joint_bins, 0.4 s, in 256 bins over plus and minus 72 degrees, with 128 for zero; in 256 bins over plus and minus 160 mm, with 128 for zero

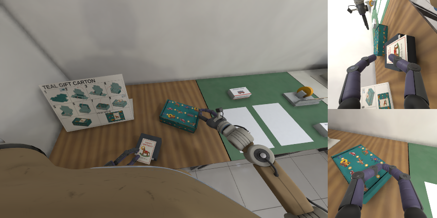R joints 8 25 -32 104 -15 -28 118, 472 -107 143, 74 53 -42, 58 -81 0, 0, tips 0 -7 146, 0 6 147. L joints -22 56 -84 123 54 11 22, 166 167 132, 77 -56 -29, -38 -3 -93, 28, tips 0 23 146, 0 -22 147. Torso joints 578. Base. Head 14 55. Camera 84 18 656, 56 14 -82, 24 -97 0

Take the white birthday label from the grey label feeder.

128 128 128 128 128 128 128 0 128 128 128 128 128 128 117 107 131 91 141 146 122 61 128 128 128 128 128 128 128 128 128 128 128 128
